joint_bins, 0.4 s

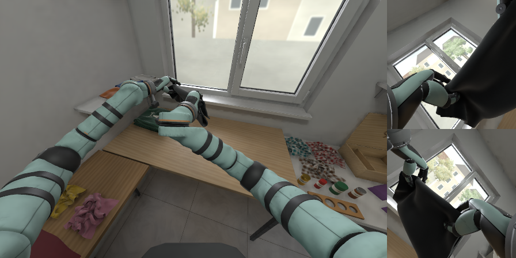R joints 59 2 -41 102 12 -136 103, 512 -16 1350, 68 -27 -68, 63 -26 73, 8, tips 16 38 102, 17 72 108, 2 47 108. L joints 60 40 -33 80 77 -33 4, 650 85 1350, 56 -47 -68, -51 44 -74, 11, tips 17 -36 103, 18 -73 108, 2 -47 107. Torso joints 456. Base. Head 0 40. Camera 72 -2 1598, 77 0 -64, 0 -100 0

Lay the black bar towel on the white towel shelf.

127 127 128 131 127 126 128 2 128 128 128 128 128 128 128 128 128 127 129 129 132 124 127 133 0 128 128 128 128 128 128 128 128 128 128 201 149 168 128 128
